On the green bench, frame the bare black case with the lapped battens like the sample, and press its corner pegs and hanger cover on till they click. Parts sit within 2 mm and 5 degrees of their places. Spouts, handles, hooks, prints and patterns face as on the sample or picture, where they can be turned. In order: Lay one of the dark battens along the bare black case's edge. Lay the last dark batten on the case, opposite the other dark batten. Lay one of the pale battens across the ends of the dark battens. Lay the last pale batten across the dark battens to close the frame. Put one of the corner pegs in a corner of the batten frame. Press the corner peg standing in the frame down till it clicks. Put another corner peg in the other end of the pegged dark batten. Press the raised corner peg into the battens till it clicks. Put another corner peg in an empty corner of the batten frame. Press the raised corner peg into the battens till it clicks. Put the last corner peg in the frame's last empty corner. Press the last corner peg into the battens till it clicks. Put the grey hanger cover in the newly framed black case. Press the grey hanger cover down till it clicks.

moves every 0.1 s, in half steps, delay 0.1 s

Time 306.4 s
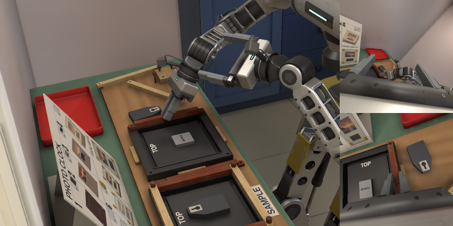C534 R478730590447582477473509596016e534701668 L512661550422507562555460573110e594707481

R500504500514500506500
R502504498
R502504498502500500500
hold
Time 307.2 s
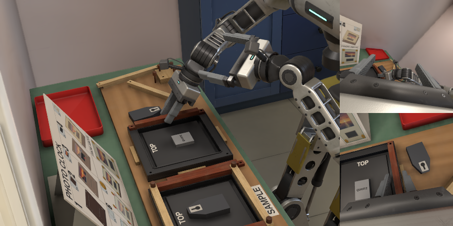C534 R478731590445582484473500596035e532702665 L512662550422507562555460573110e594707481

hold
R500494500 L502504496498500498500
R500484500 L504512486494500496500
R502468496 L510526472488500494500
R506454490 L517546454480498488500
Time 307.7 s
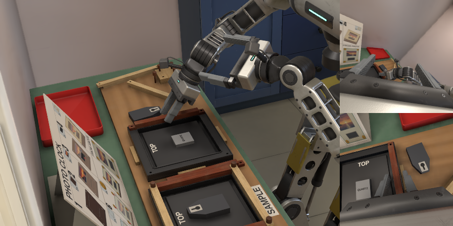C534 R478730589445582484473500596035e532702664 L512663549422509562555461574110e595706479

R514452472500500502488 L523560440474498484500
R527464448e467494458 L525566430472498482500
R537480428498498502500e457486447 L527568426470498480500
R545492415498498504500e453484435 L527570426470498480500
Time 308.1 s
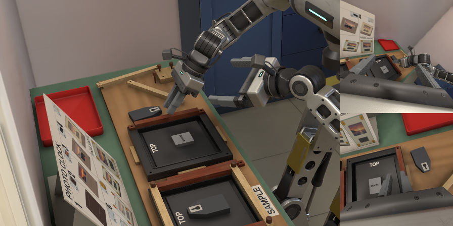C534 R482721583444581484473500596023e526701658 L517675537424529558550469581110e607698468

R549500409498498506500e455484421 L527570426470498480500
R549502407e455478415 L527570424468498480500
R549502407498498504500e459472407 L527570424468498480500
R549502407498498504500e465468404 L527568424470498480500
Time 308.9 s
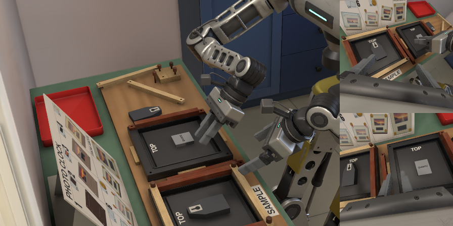C534 R503720543438576481470500596023e510688620 L529705504438572532541495591110e628675457

R520524464e503484460 L506516480492500494500
R508522484500498500500e500490482 L502506494496500498500
R502514496e496490496
R500508500e496490498
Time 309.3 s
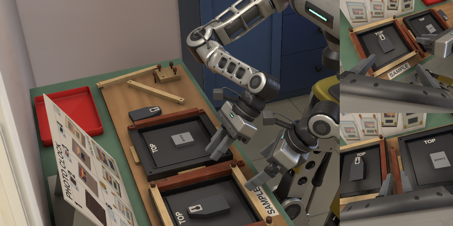C534 R508725534437575480470500595023e510684610 L531709499441577527541500591110e630672456

R500504500e494488498
R500504500e494486496
R500502500e494484496
Re494484496
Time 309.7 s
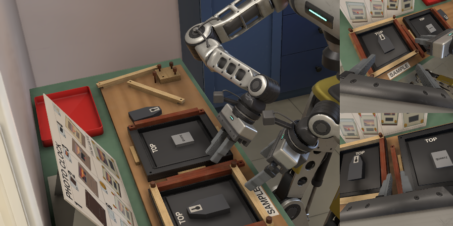C534 R508726534438576480469500595023e509681609 L531709499442577527541500591110e630672456

hold
hold
hold
R502504500e498492498
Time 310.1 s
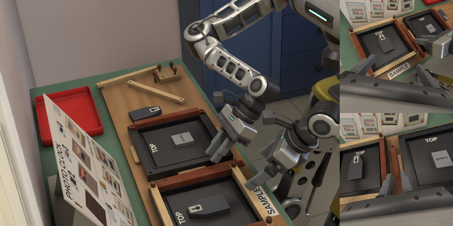C534 R508726534438576480469500595023e508679609 L531709499441577527541500591110e630672456

R502508500e498488494
R502514500e498490494
R502518500500502500500e498494494
R500518500e500496494
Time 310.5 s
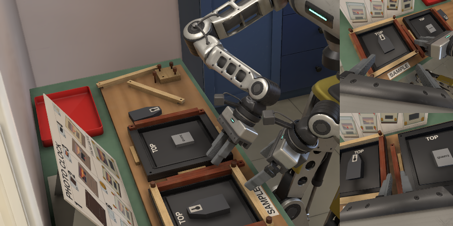C534 R508729534438576480469500595023e508678608 L531709499441577527541500591110e630672456

R500518500e500494496
R500518500e498492496
R500518500e498492494
R500516500e498492494
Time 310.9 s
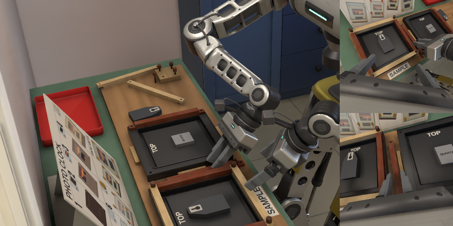C534 R508733534437575480470500595023e507676606 L531709499441577527541500591110e630672456

R500514500e500492494
R500512500e500490492
R500508500e498490494
R500504500e498494498
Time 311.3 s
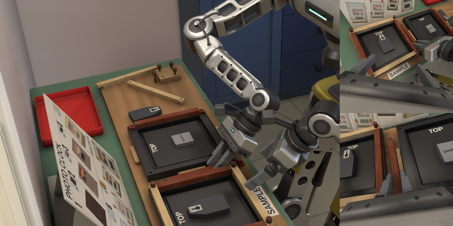C534 R508736534437575480470500595023e507674605 L531709499441577527541500591110e630672456

hold
hold
R500500500500500500477
hold
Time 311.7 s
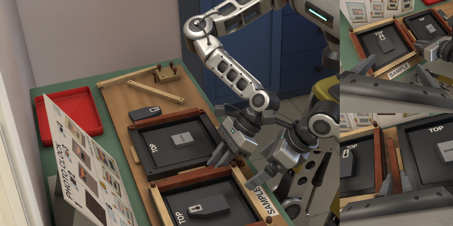C534 R508736534437575480470500595023e507674605 L531709499441577527541500591110e630672456

hold
hold
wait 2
R500490500
R500478500
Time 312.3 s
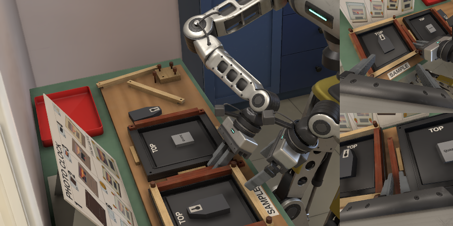C534 R508736534437576480470500595016e507674605 L531709499441577527541500591110e630672456

R500458500
R498442502
R486440510
R476450520500502500500
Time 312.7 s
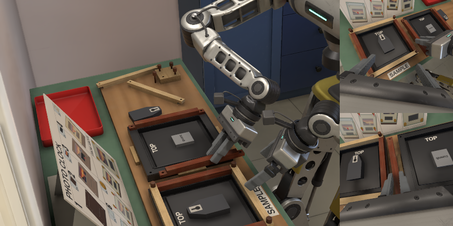C534 R508726535438576480470500595016e506670605 L531709499441577527541500591110e630672456

R468476528500504500500
R464502528500506500500
R474522520
R486532512
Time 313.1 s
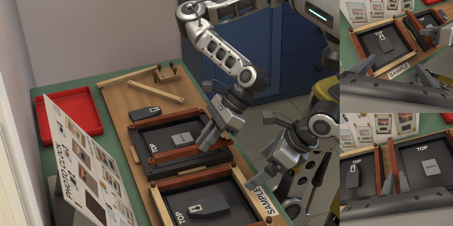C534 R500722540437576482473500596016e503666612 L531709499441577527541500591110e630672456

R496528504500500502500
R500518500
R500510500
R500506500
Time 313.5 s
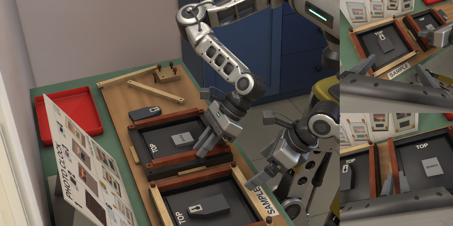C534 R500727541437575482473500596016e503669613 L531709499441577527541500591110e630672456

hold
hold
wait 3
R504504502506500500500e500492490
R506508506514500498500
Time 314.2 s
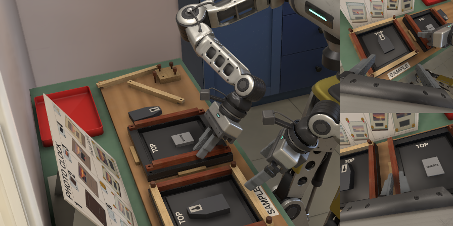C534 R500728541437575482473500596016e503669613 L531709499441577527541500591110e630672456

R504506502514500500500
R500506500510500502500
R498506496506500502500
R498506494500500502500
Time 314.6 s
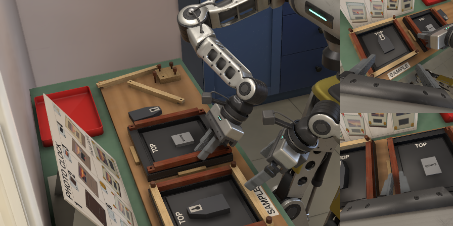C534 R500729542436576489473491596016e504668610 L531709499441577527541500591110e630672456

R498504496490500500500
R498504500484500498500
R500504502486500498500
R500504502492500500500
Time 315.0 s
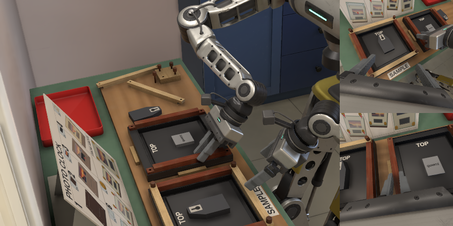C534 R500730541436576485473496596016e504669611 L531709499441577527541500591110e630672456

hold
R502502502
hold
hold
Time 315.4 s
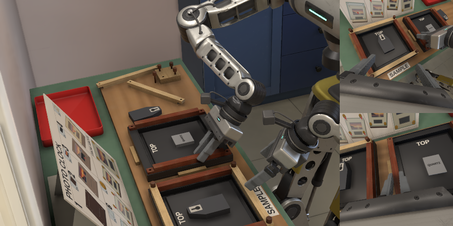C534 R500731541437575482473500596016e503670613 L531709499441577527541500591110e630672456

R500502500500500498519
hold
hold
hold
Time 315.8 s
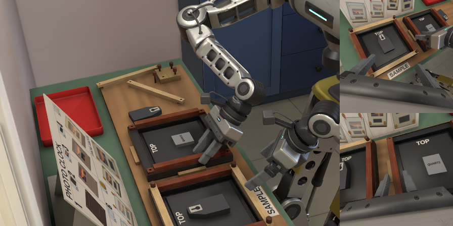C534 R500731541437576482473500596035e503670613 L531709499441577527541500591110e630672456

R500498500
R500490500
R500478500
R496462506
R492450516
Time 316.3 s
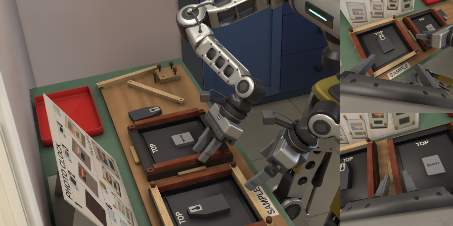C534 R500729541437576482473500596035e503669613 L531709499441577527541500591110e630672456

R486456534500498500500
R475470554
R465484574500496500500e489472586 L500500500
R461496588500496500500
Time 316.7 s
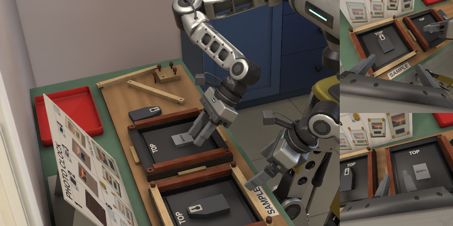C534 R497720549437576482472500596035e500663622 L531709499441577527541500591110e630672456

R461502591500496500500
R459502591502496500500
R459500591502496500500e525482606
R459502593500496500500e535478608
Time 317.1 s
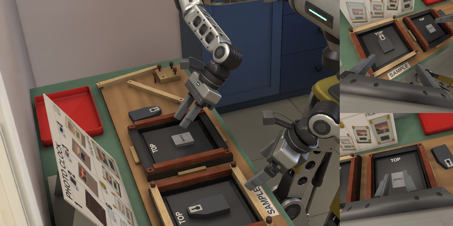C534 R488719568438576480469500595035e501659646 L531709499441577527541500591110e630672456

R459502593500496500500e543478603
R459502593
R459500591500496500500
R459500591500496500500
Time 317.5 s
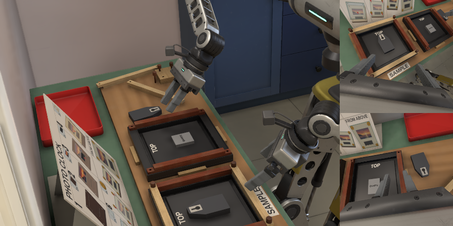C534 R479719589439576478466500594035e511655670 L531709499441577527541500591110e630673456

R459502593500496500500
R459502591e565488565
R459502593500498498500e561490551
R459502591502496498500e557496543
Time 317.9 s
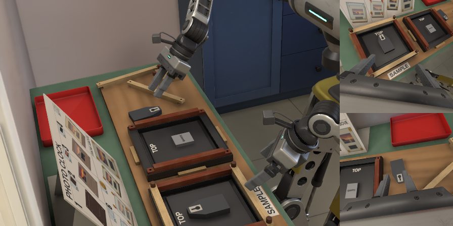C534 R470720609440576476463500593035e526653687 L531709499441577527541500591110e630672456

R459502591502496500500e554498537
R459500591500496500500
R459500593500496500500
R459500593500496500500
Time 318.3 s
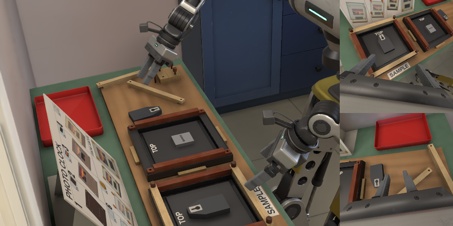C534 R461720630441577474461501592035e537652695 L531709499441577527541500591110e630672456

R461502591502496500500
R461502589502494500500
R463506584
R467514572500496500500
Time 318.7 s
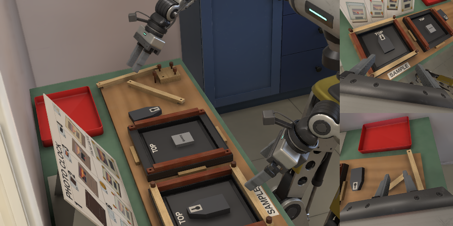C534 R452720650442577473458500591035e543652697 L531709499441577527541500591110e630672456

R477526550
R488534528
R496532512
R500522504
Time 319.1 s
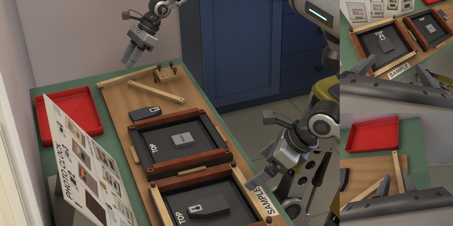C534 R446725662442577471456500590035e541653696 L531709499441577527541500591110e630672456

R500514500
hold
R500502500
R500502500
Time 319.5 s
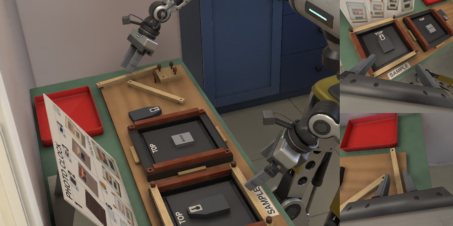C534 R446729663442577472456500590035e539653696 L531709499441577527541500591110e630672456

hold
hold
hold
R502506500
R502514500
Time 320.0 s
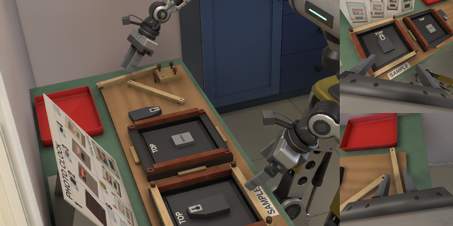C534 R446729663442577472456500590035e539653696 L531709499441577527541500591110e630672456

R502524502
R502530502
R500526502
R500516500
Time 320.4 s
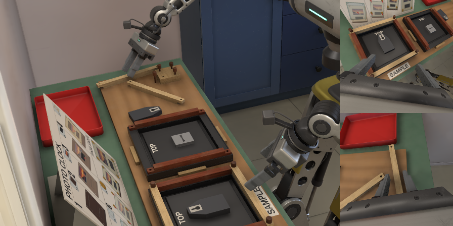C534 R447734663442577472456500590035e538654695 L531709499441577527541500591110e630672456

R500508500
hold
R500500500
R500500500500500500465
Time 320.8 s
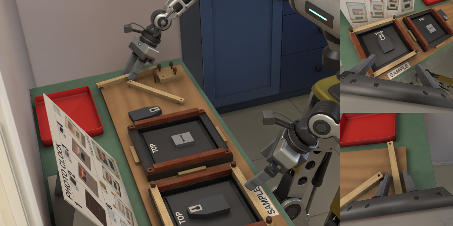C534 R447736663442577472456500590035e537654694 L531709499441577527541500591110e630672456

hold
hold
hold
R500498500
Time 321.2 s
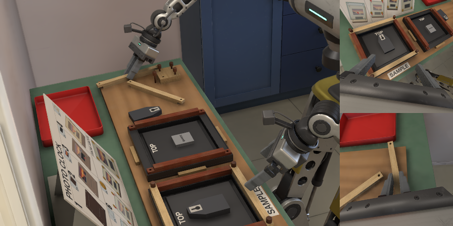C534 R447736663442577472456500590016e537654694 L531709499441577527541500591110e630672456

R500488500
R500474500
R500452498500498500500
R502436494
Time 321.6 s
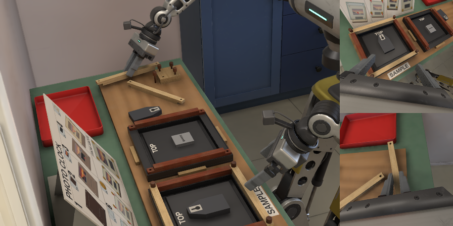C534 R447732663443577472456500590016e538654695 L531709499441577527541500591110e630672456

R502438476500492500500
R505450456500484500500
R507470430500474500500
R511488410500466500500
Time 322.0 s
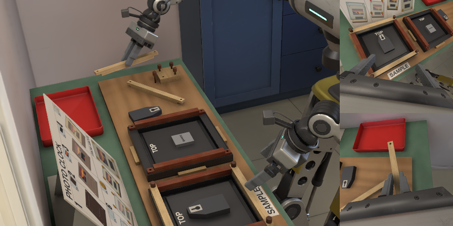C534 R447720656445577467448500585016e541652697 L531709499441577527541500591110e630672456

R511498398500464500500e464494482 Le500502500
R513500396500464500500
R511498396500462502500
R515502396500462500500
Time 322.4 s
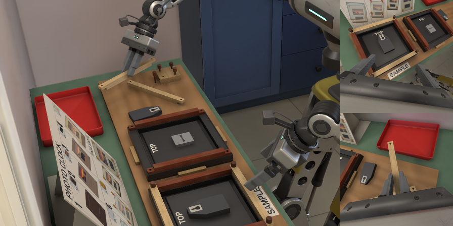C534 R450719634456577453427500568016e534651693 L531709499441577527541500591110e630672456

R515500398498462500500
R515500398498462500500
R513500398500462500500
R515498400500462500500e447502447
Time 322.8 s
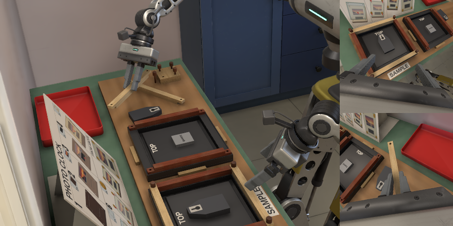C534 R453719611472576442410500544016e524652685 L531709499441577527541500591110e630672456

R515500400500464500500e453500445
R515498400500464500500e451506437
R515500400500462500500e453510431
R515500402500462500500
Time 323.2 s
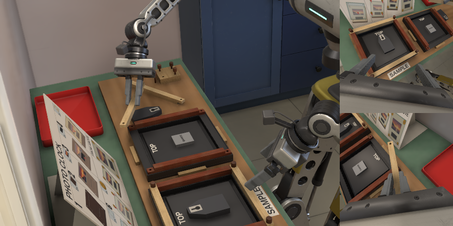C534 R457719588490577437401500516016e513653673 L531709499441577527541500591110e630672456

R515498402500464500500
R515500404500464500500
R513504410500466502500
R511508420498470502500
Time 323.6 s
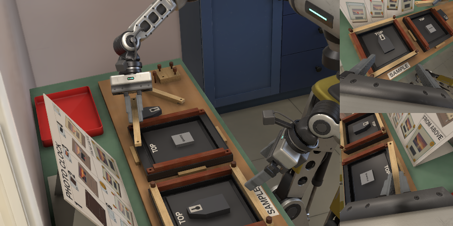C534 R460719567508577436401500487016e504656655 L531709499441577527541500591110e630672456

R509520442498478500500
R504528466500486500500
R502524484
R500518496
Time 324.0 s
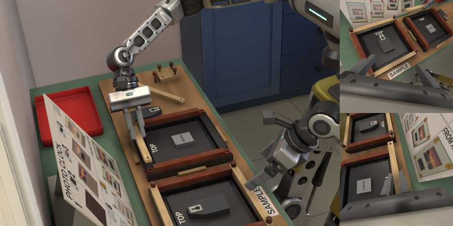C534 R462724556517576438404500473016e501661640 L531709499441577527541500591110e630672456

R498512502
hold
R500502500
hold
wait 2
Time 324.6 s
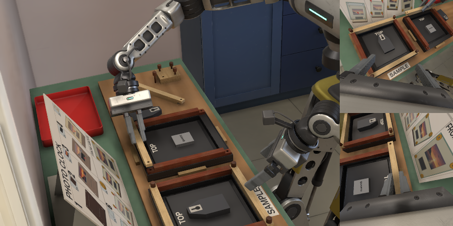C534 R461726556517576438404499473016e501663639 L531709499441577527541500591110e630672456

hold
R500504504504500500500
R500508508506500500500
R500510504506500500500
R500510500
R502508498
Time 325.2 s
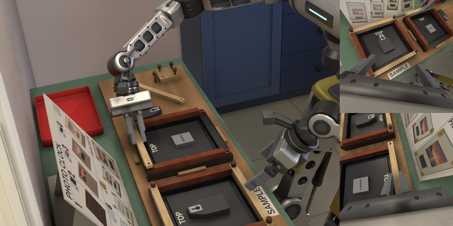C534 R462728557517578440404500473016e500663638 L531709499441577527541500591110e630672456

R502506496
R502506496496500500500
R502506500494500500500
R502508502496500498500
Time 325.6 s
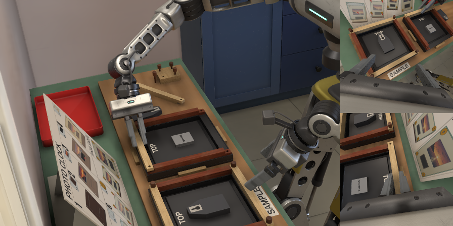C534 R462729556517578440404500473016e501664638 L531709499441577527541500591110e630672456

R500506502
R502506502
R504504500
R502504500
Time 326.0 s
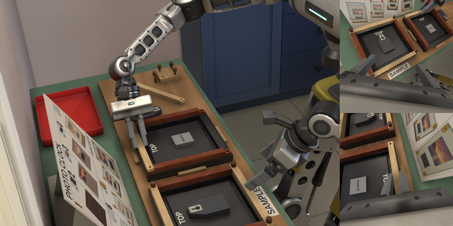C534 R462731556518577439404500473016e501665638 L531709499441577527541500591110e630672456

R500504500
hold
hold
R500502500500500500519
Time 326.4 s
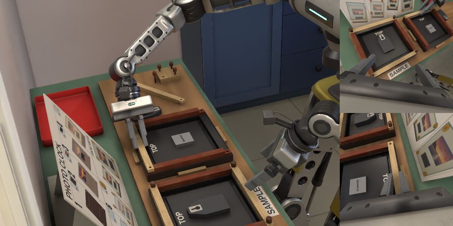C534 R462731556518577438404500473016e501666638 L531709499441577527541500591110e630672456

hold
hold
hold
R500494500
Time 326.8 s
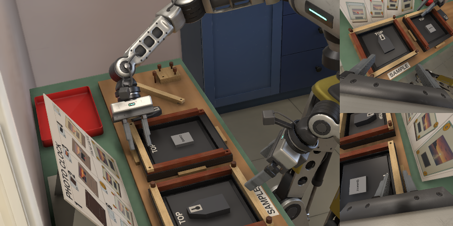C534 R462731556518577438404500473035e501666638 L531709499441577527541500591110e630672456

R500486500
R500470504
R500454508502498500500
R502450524502494502500e496464522
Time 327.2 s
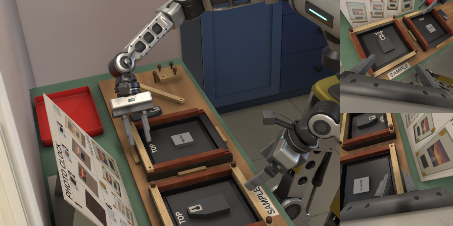C534 R462727557518577438404500473035e501664640 L531709499441577527541500591110e630672456

R505462546502488502500
R509478572504484502500
R511492590506480504500
R511500600506478504500
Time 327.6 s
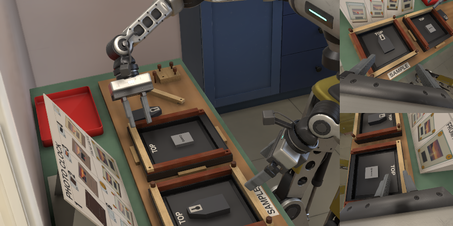C534 R464719569522579442407499464035e501658647 L531709499441577527541500591110e630672456

R513502602506476504500
R513504602508476504500
R511504602508476504500
R511504604508476504500
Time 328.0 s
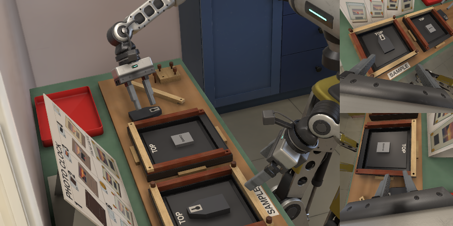C534 R466720592528582451415498448035e506656660 L531709499441577527541500591110e630672456

R513502604508476504500e519490540
R513502602506476504500e522484538
R511504602506476504500
R511506598508478502500
